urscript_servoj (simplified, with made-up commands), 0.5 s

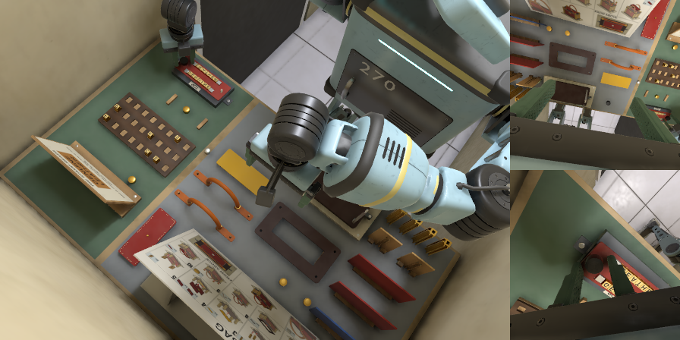R joints 77 103 -104 115 78 -53 142, 216 -546 44, 1 1 -100, -80 60 -1, 36. L joints 118 -2 -81 66 -78 104 -109, 459 -60 398, 0 0 -100, 0 -100 0, 110. Torso joints 504. Base. Camera 726 27 1115, -33 -17 -93, -63 77 9
right: servoj([1.3433, 1.8002, -1.8216, 2.0073, 1.3550, -0.9221, 2.4800])
right: rq_move(171)
left: servoj([2.0536, -0.0386, -1.4171, 1.1445, -1.3574, 1.8155, -1.9080])
left: rq_move(0)
set_torso([0.504])
set_base([0.000, 0.000, 0.0000])

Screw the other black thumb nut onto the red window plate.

right: servoj([1.3295, 1.8232, -1.7457, 2.0858, 1.3584, -0.9891, 2.2341])
right: rq_move(153)
left: servoj([2.0534, -0.0396, -1.4173, 1.1425, -1.3576, 1.8156, -1.9093])
set_base([0.000, 0.000, -0.0001])
